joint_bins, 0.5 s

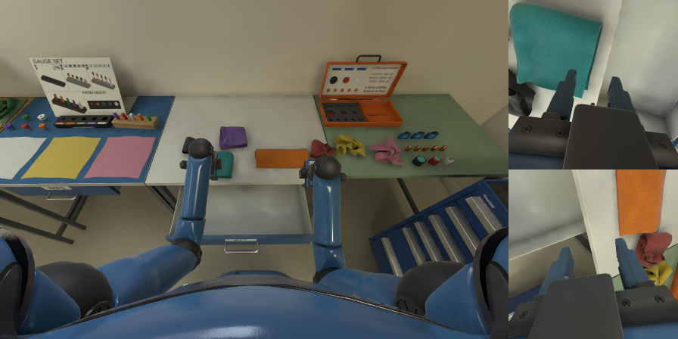R joints -1 2 123 0 -100 -89, 508 -209 910, 43 0 -90, 90 0 43, 59. L joints -6 14 104 -1 -104 -85, 552 171 876, 24 0 -97, -97 0 -24, 45. Torso joints 655. Base. Head 0 56. Camera 102 0 1569, 56 0 -83, 0 -100 0

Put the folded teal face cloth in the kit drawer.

128 128 128 128 128 128 159 128 131 123 128 130 128 130 128 128 128 128 128 128
